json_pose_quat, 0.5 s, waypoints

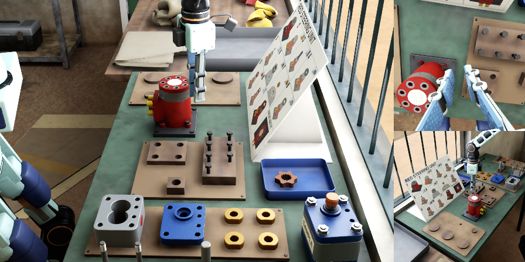R 526 -38 962, -1 1 -100, 14 -99 -1, 22. Base. Camera 314 -1095 1527, 16 83 -53, 98 -21 -2
{"arm": {"position": [0.526, -0.038, 0.962], "rotation": [0.004, -0.997, -0.071, 0.003], "gripper": 0.022}, "base": [0.000, 0.000, 0.000]}

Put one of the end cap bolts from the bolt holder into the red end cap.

{"arm": {"position": [0.551, -0.094, 0.900], "rotation": [0.003, -1.000, 0.007, 0.002]}}
